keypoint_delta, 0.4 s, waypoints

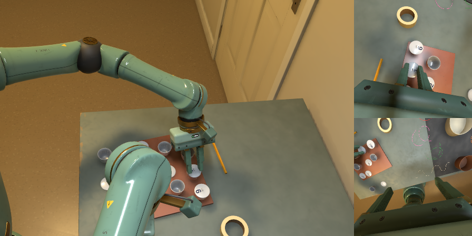R -19 670 261, 0 100 0, 8 0 -100, 110. L 117 889 530, 15 87 -47, -95 0 -31, 22. Camera 951, 6 79 62, 100 -8 0

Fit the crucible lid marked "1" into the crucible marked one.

R500500500 L501500500520501507478501494
